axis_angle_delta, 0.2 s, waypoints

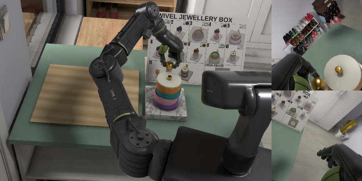R 382 -142 320, 0 0 -100, 100 0 0, 96, tips 15 -12 123, 21 106 124, 4 106 125, -13 107 122, -28 104 102. L 574 251 177, 0 -1 -100, -10 100 -1, 11, tips 15 -29 124, 15 -67 125, 7 -43 64, -10 -42 57, -22 -41 52. Base. Camera -504 105 951, 74 19 -65, 30 -95 7

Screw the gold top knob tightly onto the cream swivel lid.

right position: -0.1 0.0 0.0; rotation: 0.46 -0.85 0.25 0.1
left position: 0.0 0.0 0.0; rotation: 0.08 -0.02 1.00 9.3; gripper: 1.1; thumb: 0.1 0.0 0.0; index: 0.1 -0.2 0.0; middle: 0.0 0.0 0.0; ring: 0.0 0.0 0.1; little: 0.0 0.0 0.0
base: 0.0 0.0 0.0
